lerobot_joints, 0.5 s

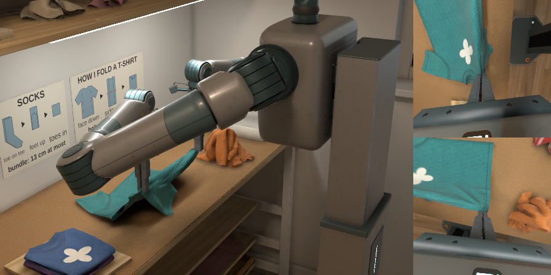R joints 58 39 -72 126 -112 101 74, 464 -161 128, 1 0 -100, 12 -99 0, 3. L joints 58 39 -73 126 -113 100 -2, 461 158 120, 1 0 -100, -99 -13 -1, 4. Torso joints 796. Base. Camera -471 1395 892, 47 -80 -37, -87 -50 -1
{"right_j1.pos": 58.4, "right_j2.pos": 39.0, "right_j3.pos": -72.4, "right_j4.pos": 125.9, "right_j5.pos": -112.4, "right_j6.pos": 101.1, "right_j7.pos": 73.8, "right_grip.pos": 3, "left_j1.pos": 57.7, "left_j2.pos": 38.8, "left_j3.pos": -73.0, "left_j4.pos": 125.9, "left_j5.pos": -113.4, "left_j6.pos": 100.3, "left_j7.pos": -1.8, "left_grip.pos": 3, "t1.pos": 796.3, "forward.pos": 0.0, "left.pos": 0.0, "turn_left.pos": 0.0}

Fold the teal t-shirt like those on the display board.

{"right_j1.pos": 71.0, "right_j2.pos": 40.5, "right_j3.pos": -76.1, "right_j4.pos": 135.2, "right_j5.pos": -99.1, "right_j6.pos": 100.9, "right_j7.pos": 90.0, "right_grip.pos": 5, "left_j1.pos": 68.8, "left_j2.pos": 40.2, "left_j3.pos": -76.3, "left_j4.pos": 135.5, "left_j5.pos": -101.9, "left_j6.pos": 100.8, "left_j7.pos": 4.7, "left_grip.pos": 5, "t1.pos": 795.4, "forward.pos": -0.1, "left.pos": 0.0, "turn_left.pos": 0.0}
